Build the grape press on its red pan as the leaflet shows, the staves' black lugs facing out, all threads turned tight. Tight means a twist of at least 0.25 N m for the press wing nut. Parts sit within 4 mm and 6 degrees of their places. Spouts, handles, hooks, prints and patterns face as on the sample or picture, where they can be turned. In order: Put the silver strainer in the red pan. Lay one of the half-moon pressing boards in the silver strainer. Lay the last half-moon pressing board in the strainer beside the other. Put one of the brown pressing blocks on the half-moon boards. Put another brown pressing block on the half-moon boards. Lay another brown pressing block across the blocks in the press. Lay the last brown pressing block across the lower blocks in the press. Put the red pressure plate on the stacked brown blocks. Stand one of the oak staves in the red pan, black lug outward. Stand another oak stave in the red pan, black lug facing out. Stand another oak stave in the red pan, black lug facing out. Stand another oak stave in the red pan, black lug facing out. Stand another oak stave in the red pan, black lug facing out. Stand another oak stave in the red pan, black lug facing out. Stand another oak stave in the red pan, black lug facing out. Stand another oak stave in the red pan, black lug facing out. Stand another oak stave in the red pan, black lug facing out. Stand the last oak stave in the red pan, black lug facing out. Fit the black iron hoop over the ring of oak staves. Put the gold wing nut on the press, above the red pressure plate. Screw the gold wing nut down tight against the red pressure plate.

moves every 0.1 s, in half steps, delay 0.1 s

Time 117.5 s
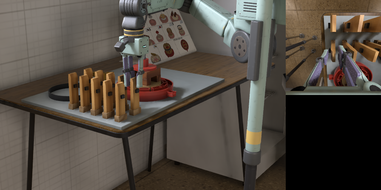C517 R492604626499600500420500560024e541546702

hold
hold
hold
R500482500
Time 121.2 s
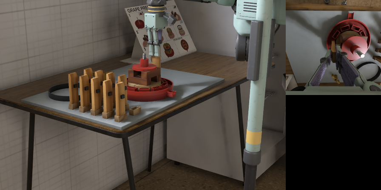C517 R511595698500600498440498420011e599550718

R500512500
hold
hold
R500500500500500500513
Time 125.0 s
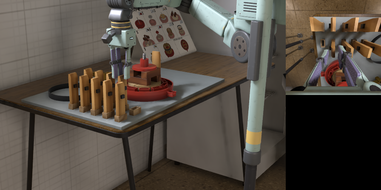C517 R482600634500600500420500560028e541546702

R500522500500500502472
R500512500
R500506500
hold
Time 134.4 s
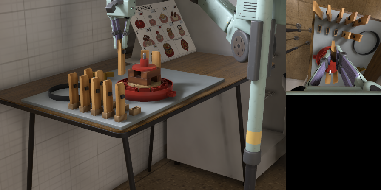C517 R483576653499600500408499539011e551537705

R579466581500456498500
R581466581500454498500e592506529
R581468581500452498500e605488516
R581482581500452498500e607494513
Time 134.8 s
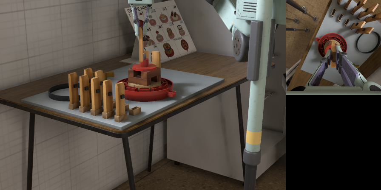C517 R502567672499600499400499503011e576540714

R579502579500454498500e610502509
R569538569500460498500e605510506
R553572554500468498500e588524505
R533594534500480498500e557544512
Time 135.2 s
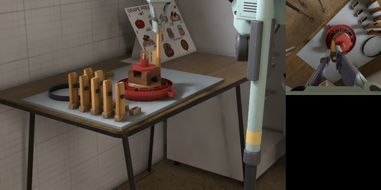C517 R515572685500600499403499476011e593541715

R514592515e528546513
R504570503502498500500
R502544500
R502520500
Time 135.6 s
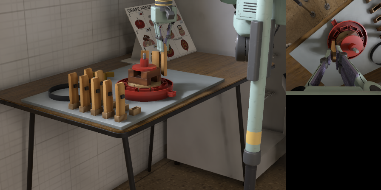C517 R518590688500600500405500470011e601550717

R500506500
hold
hold
R500508500
R500518500498500502500
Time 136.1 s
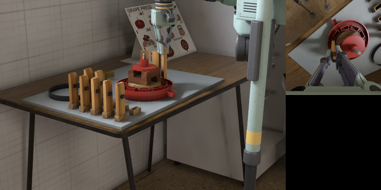C517 R518591688500600500405500470011e601551717

R500526500
R500526500
R498524500
R500520500
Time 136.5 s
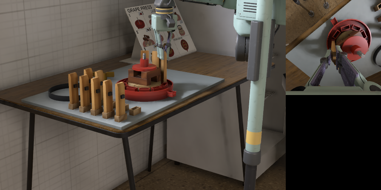C517 R518596688499600499405499470011e602553718

R500512500
hold
hold
R500500500500500500513
hold
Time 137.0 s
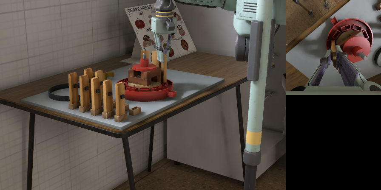C517 R518598689499600499405499470011e602555718

hold
hold
hold
hold
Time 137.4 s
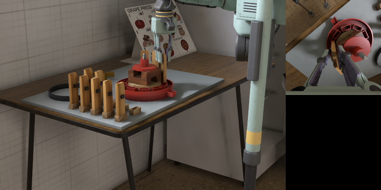C517 R518598689499600499405499470024e602555718

R500496500
R500482500
R498464498500500500504
R491438494500504500500
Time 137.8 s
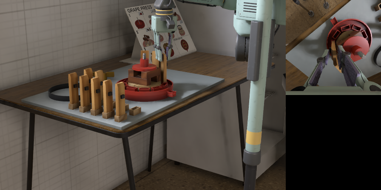C517 R518594688499600499405499470025e602553718

R480422486500510500500
R455444468500522500500
R427480451500534500500
R411506442500542498500
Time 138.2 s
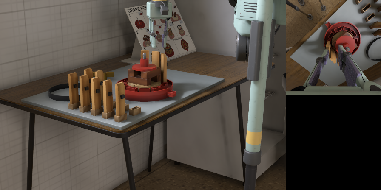C517 R509583682499600499401499485028e591543716

R413512440500542500500
R413514438500542500500e395490484
R411514440500542500500e394502481
R411516442500542502500e396510478
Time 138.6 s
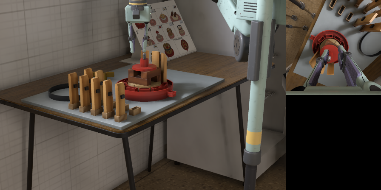C517 R492585671500600499401500512028e575538713

R413516442502542502500e399516474
R413518440500542502500e401510464
R415520440500540500500
R420520445500538502500
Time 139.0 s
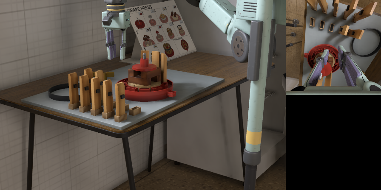C517 R472589657501600500410501544028e548540704

R431522453500532502500
R453522469500522502500
R475520483500512502500
R491512494500506502500
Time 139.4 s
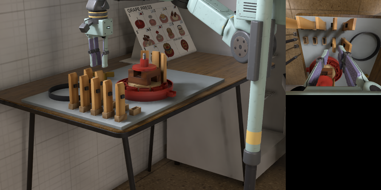C517 R462593650500600500419500558028e538540698

hold
hold
hold
R500512500
R500526500502500500500
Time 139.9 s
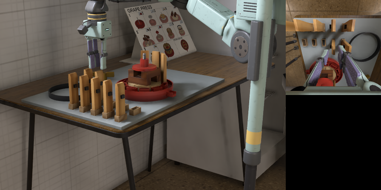C517 R461594650500600500420500560028e537541698

R500538502
R500540500
R502534500
R500524500500500500472
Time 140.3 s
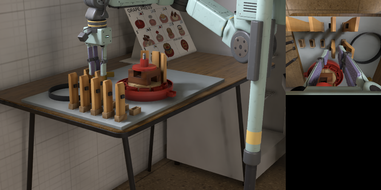C517 R461601650500600501420499560028e537543698

R500512500
hold
hold
hold
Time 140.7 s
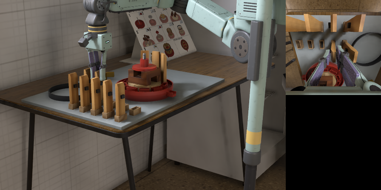C517 R461604650500600501420499560014e537545699

hold
hold
R500500500
R500490500
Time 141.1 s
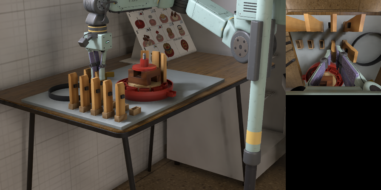C517 R461604650500600501420499560011e537545699

R500472500
R500442502500502500500
R501412504500508500500
R508404514500528500500e509478495
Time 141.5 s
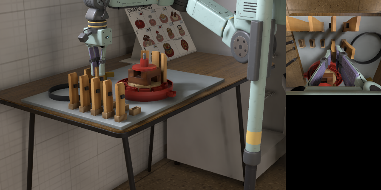C517 R461596650500600500421499561011e538540697

R517416527500558500500e520480503
R523448541500580498500e533476510
R526472547500594500500e535492520
R526490547500596500500e537498523
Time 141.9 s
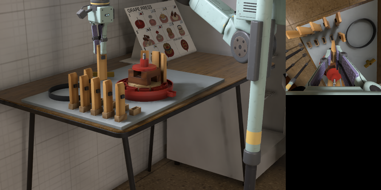C517 R465580656500600501455499589011e544536700

R528498550500598500500e539500523
R527494545500596498500e533502520
R527494545500596500500e536494516
R526496547500598500500e540494517
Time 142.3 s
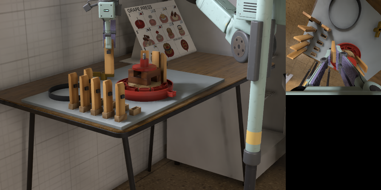C517 R470579665500600500516500599011e550537703

R528496548500598500500e537502519
R528494550500598498500e540496515
R526494547500598498500e536500514
R527494545500596500500e536502514
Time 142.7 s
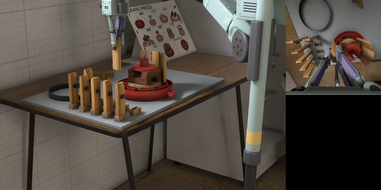C517 R476578677500600500582499557011e560536708

R526496547500596500500e541490509
R528494550500598498500e539498511
R528494548500598498500e535502510
R526502547500598500500e539494507
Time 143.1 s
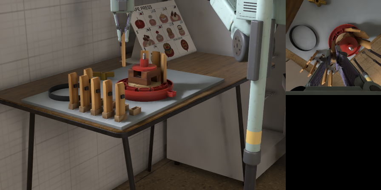C517 R482577685501600500600499498011e566535709

R526512547500598500500e544484502
R525530543500588500500e534514514
R522554536500574500500e529532521
R514564525500552500500e522526516
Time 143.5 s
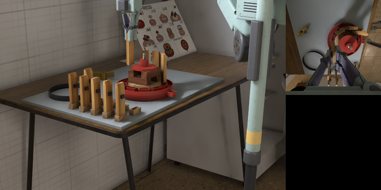C517 R488581696500600499571499430011e576538713

R506550511502526498500e511516508
R502526502
R500510500500500500500
hold
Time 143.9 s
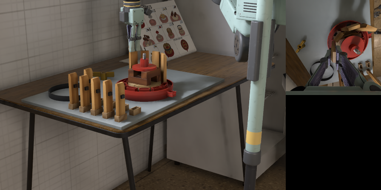C517 R489591698501600500558500419011e577540714

hold
R498508498
R498518498
R498526500
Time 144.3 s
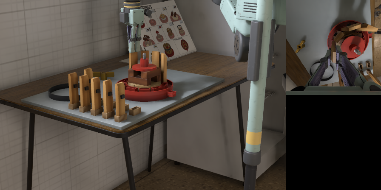C517 R489592698500600500558499419011e577541714

R500526500
R500524498
R498520500500500502500
R498512500
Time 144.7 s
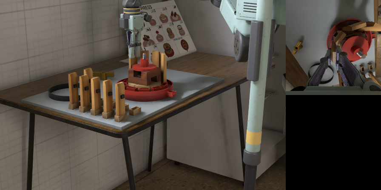C517 R489597698500600500558499419011e577543715

hold
hold
R500500500498500500513
hold
